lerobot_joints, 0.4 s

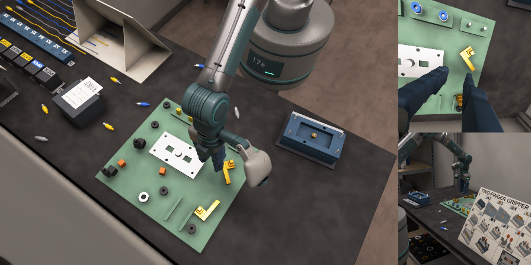R joints -3 45 83 14 50 2, 676 76 100, 4 18 -98, 14 97 19, 35. Torso joints 220. Base. Camera 948 195 810, -41 -27 -87, -53 85 -1
{"j1.pos": -2.7, "j2.pos": 44.9, "j3.pos": 83.1, "j4.pos": 13.8, "j5.pos": 50.1, "j6.pos": 2.1, "grip.pos": 38, "t1.pos": 219.9, "forward.pos": 0.0, "left.pos": 0.0, "turn_left.pos": 0.0}

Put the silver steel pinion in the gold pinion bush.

{"j1.pos": 2.5, "j2.pos": 55.9, "j3.pos": 62.7, "j4.pos": 10.0, "j5.pos": 54.4, "j6.pos": 4.2, "grip.pos": 38, "t1.pos": 219.9, "forward.pos": 0.0, "left.pos": 0.0, "turn_left.pos": 0.0}
